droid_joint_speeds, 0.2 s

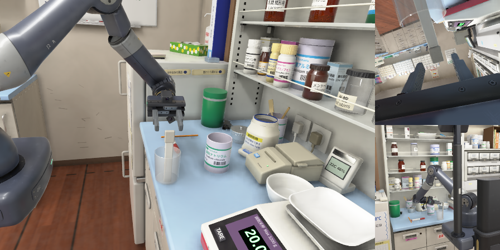R joints -31 60 75 -53 102 -36, 486 50 166, -9 -96 -27, 100 -10 0, 54. Torso joints 538. Camera 355 -556 425, 27 89 -38, 96 -26 6

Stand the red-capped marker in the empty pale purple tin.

[-0.13, -0.28, -0.31, 0.50, -0.19, -0.34, 0.51, 0.000]
